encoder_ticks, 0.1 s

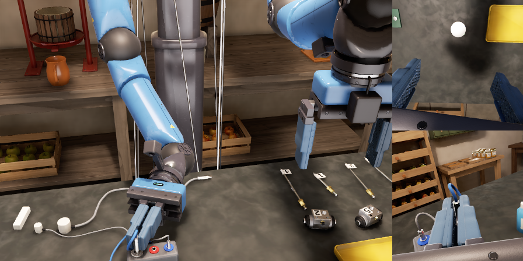R joints -28 19 49 -112 -48 -59, 677 -78 161, 96 -28 0, -28 -96 0, 9. L joints 0 49 66 0 -115 0, 681 216 314, 0 0 -100, 0 100 0, 94. Torso joints 821. Camera 1141 -12 633, -86 5 -51, 5 100 1
1734,2265,2602,778,1498,1374,9,2048,2608,2795,2048,741,2048,94,821

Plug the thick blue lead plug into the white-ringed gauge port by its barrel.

1734,2276,2572,777,1498,1391,0,2048,2613,2784,2048,746,2048,94,821
